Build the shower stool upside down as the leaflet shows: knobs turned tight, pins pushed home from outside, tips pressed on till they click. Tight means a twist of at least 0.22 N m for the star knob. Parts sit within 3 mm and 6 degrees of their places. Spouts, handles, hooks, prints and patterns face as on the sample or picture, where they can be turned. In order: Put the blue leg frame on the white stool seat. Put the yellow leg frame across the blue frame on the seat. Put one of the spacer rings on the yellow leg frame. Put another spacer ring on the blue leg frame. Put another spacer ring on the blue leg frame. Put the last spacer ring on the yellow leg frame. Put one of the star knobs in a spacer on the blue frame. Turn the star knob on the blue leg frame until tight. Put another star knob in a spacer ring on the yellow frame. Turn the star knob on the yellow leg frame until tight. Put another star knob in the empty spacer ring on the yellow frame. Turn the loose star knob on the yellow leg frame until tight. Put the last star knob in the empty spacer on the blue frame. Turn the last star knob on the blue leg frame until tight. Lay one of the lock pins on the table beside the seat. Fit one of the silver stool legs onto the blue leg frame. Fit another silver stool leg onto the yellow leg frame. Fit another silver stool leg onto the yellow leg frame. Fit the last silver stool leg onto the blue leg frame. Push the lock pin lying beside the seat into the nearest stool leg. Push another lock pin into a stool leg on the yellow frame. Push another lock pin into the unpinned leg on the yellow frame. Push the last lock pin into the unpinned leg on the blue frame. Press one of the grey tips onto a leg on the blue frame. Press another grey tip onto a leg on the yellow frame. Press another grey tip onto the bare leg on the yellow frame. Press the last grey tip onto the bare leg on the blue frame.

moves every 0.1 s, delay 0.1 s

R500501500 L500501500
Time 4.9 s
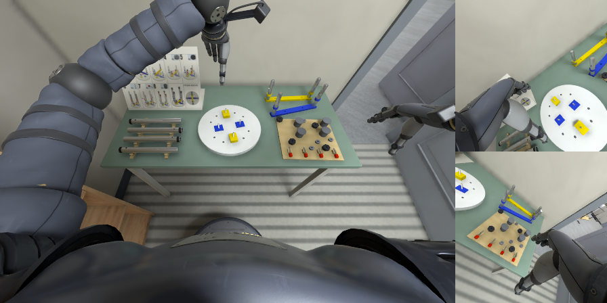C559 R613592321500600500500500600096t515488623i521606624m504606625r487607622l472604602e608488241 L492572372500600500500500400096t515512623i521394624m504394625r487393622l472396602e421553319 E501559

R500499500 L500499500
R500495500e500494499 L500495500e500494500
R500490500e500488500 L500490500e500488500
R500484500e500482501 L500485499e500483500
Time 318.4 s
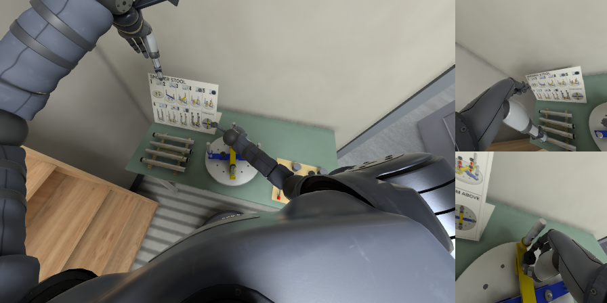C562 R504681366485598510555500584015t515526624i515567625m507545563r490543556l478542551e555628283 L443571361500600500535500406096t515512623i521394624m504394625r487393622l472396602e396552287 E480562

R500504500
R500505500
R500506500
R499507500499499499500
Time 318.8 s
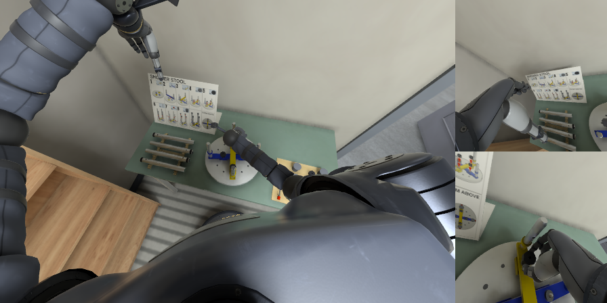C562 R504682366485598510555500584015t515526624i515567625m507545563r490543556l478542551e555628282 L443571361500600500535500406096t515512623i521394624m504394625r487393622l472396602e396552287 E480562

R500507500
R500501500500500500500
hold
hold
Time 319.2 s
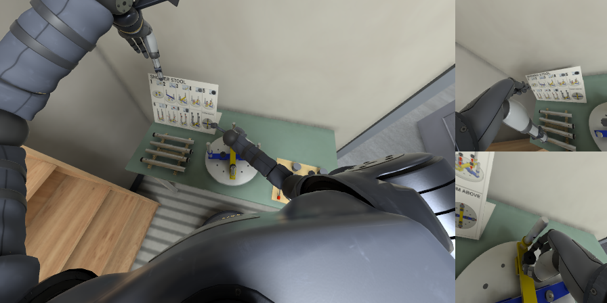C562 R504682366485598510554500584015t515526624i515567625m507545563r490543556l478542551e555628283 L443571361500600500535500406096t515512623i521394624m504394625r487393622l472396602e396552287 E480562

hold
hold
hold
R499498498
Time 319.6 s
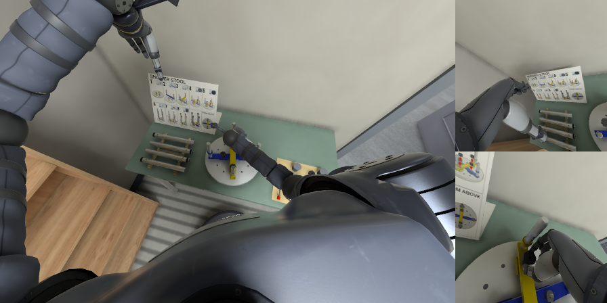C562 R504682366485598510554500584015t515526624i515567625m507545563r490543556l478542551e555628283 L443571361500600500535500406096t515512623i521394624m504394625r487393622l472396602e396552287 E480562

R499496497
R499497498
hold
R500500500
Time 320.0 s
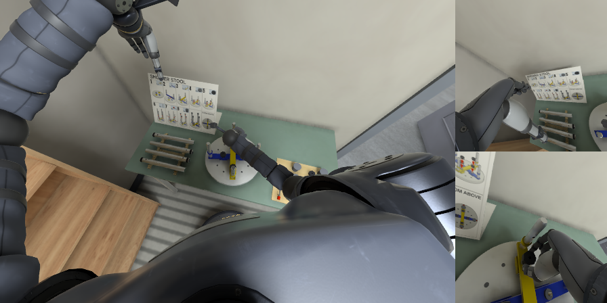C562 R504681365485598510554500584015t515526624i515567625m507545563r490543556l478542551e555629282 L443571361500600500535500406096t515512623i521394624m504394625r487393622l472396602e396552287 E480562

hold
hold
R499503500499501500500
R499505500
R500507501e501499504
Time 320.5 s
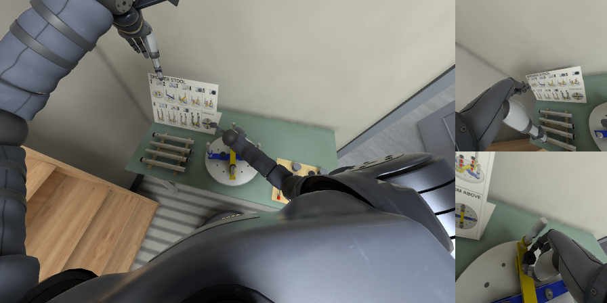C562 R504681365485599509555501584015t515526624i515567625m507545563r490543556l478542551e555629282 L443571361500600500535500406096t515512623i521394624m504394625r487393622l472396602e396552287 E480562

R500507501e503498505
R500507500e502498504
R501501499e499501498
R501500499
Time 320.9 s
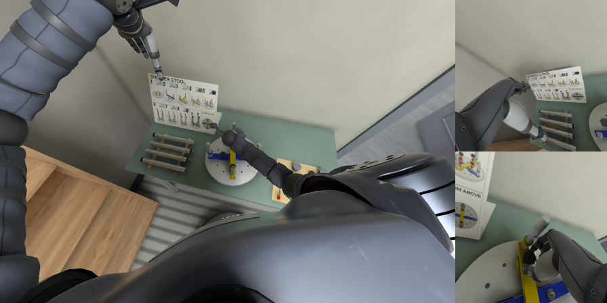C562 R504682366485599509555500584015t515526624i515567625m507545563r490543556l478542551e555628284 L443571362500600500535500406096t515512623i521394624m504394625r487393622l472396602e396552287 E480562

hold
hold
hold
hold
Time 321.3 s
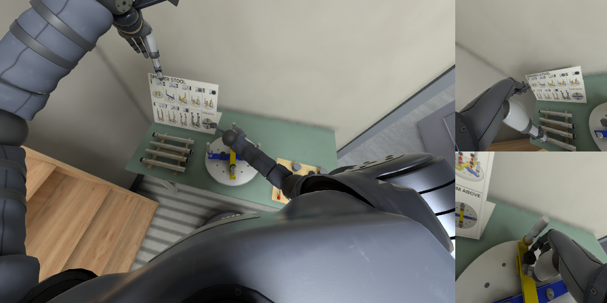C562 R504682365485599509555501584015t515526624i515567625m507545563r490543556l478542551e555628283 L443571361500600500535500406096t515512623i521394624m504394625r487393622l472396602e396552287 E480562

R500497500
R500491500
R500486500
R502482500
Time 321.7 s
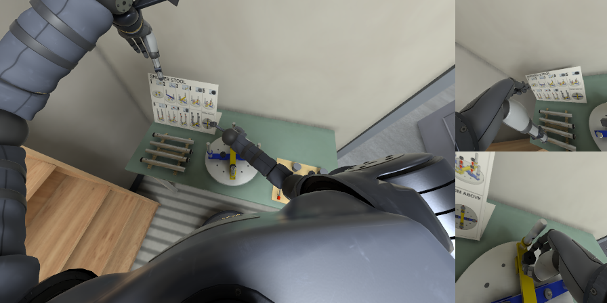C562 R504678365485599509555501584015t515526624i515567625m507545563r490543556l478542551e555628283 L443571361500600500535500406096t515512623i521394624m504394625r487393622l472396602e396552287 E480562

R510474501498502501500
R521468503496505502500
R536473506492508503500
R549481507489511505500e521494508
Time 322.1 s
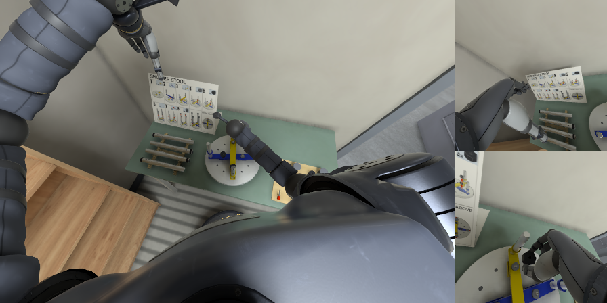C562 R512667367483598504560507579015t515526624i515567625m507545563r490543556l478542551e559627284 L444571361500600500535500406096t515512623i521394624m504394625r487393622l472396602e396552287 E480562

R556486508489513506500e523493508
R557487507489513505500e522493507
R557489504490511506500e523493503
R557492500492510507500e526493497
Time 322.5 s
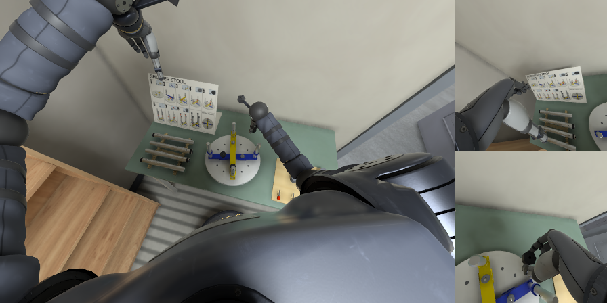C562 R533661369476597493571523567015t515526624i515567625m507545563r490543556l478542551e566625286 L443571361500600500535500406096t515512623i521394624m504394625r487393622l472396602e396552287 E480562

R557496494496508507500
R557499488500505508500
R555504481503502509500
R553508476506500509500t501520494
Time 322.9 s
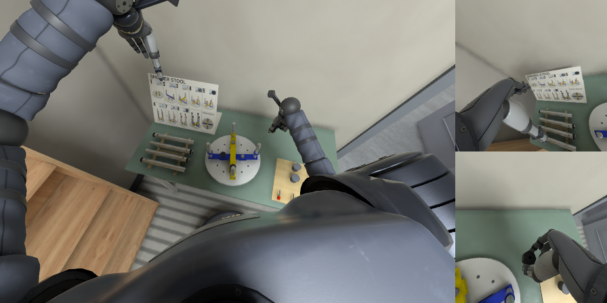C562 R557659366463593492574534558015t515526624i515567625m507545563r490543556l478542551e579623281 L443571361500600500535500406096t515512623i521394624m504394625r487393622l472396602e396552287 E480562

R550512472510498509500
R547514468513496510500
R545516465515495510500
R544516463515495508500
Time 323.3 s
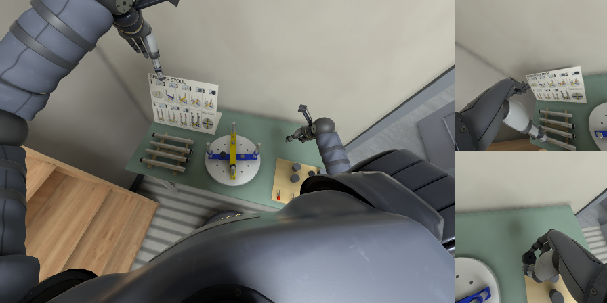C562 R580665352448585506564534568015t514526624i515567625m507545563r490543556l478542551e592619251 L443571361500600500535500406096t515512623i521394624m504394625r487393622l472396602e396552287 E480562

R541517460514495506500
R538517459512495504500
R533516456509496500500
R528515453507497496500
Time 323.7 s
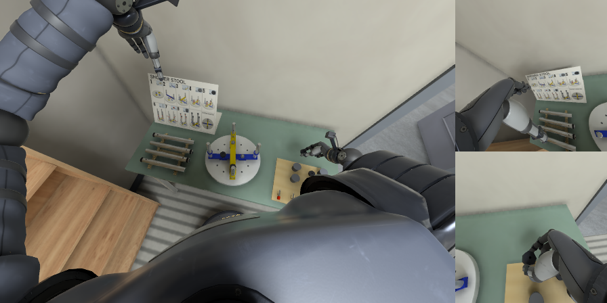C562 R596671335443581516558525578015t514526624i515567625m507545563r490543556l478542551e596611231 L443571361500600500535500406096t515512623i521394624m504394625r487393622l472396602e396552287 E480562

R522514449504498492500
R517513448501499488500
R510511448498500484500
R506511448496501482500
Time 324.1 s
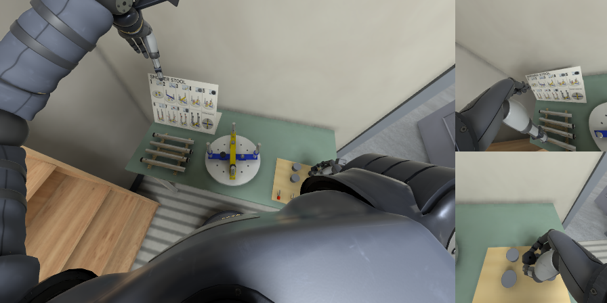C562 R605676314457589517559513579015t514526624i515567625m507545563r490543556l478542551e591604213 L443571361500600500535500406096t515512623i521394624m504394625r487393622l472396602e396552287 E480562

R504511448495501481500
R503514450495501482500
R502524460496501485500
R501533472498501489500
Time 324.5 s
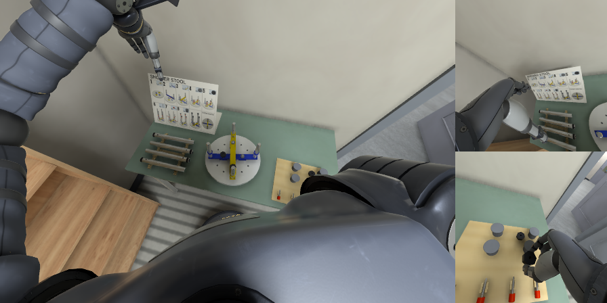C562 R608681294479597512563503578015t514526624i515567625m507545563r490543556l478542551e579602202 L443571361500600500535500406096t515512623i521394624m504394625r487393622l472396602e396552287 E480562

R501534485499500494500e492506502
R501528495499500498500e504505506
R501517500e504504505
Re500502502
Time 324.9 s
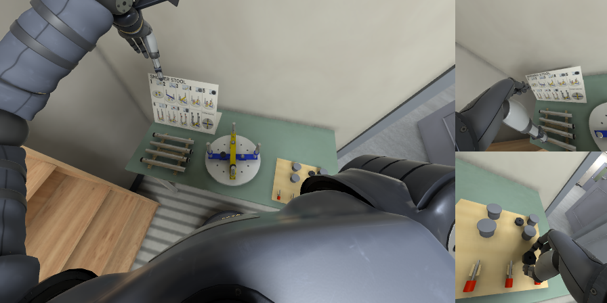C562 R608694289487599511563500578015t514526624i515567625m507545563r490543556l478542551e573605202 L443571361500600500535500406096t515512623i521394624m504394625r487393622l472396602e396552287 E480562

R499501500
hold
Rt503520495
hold
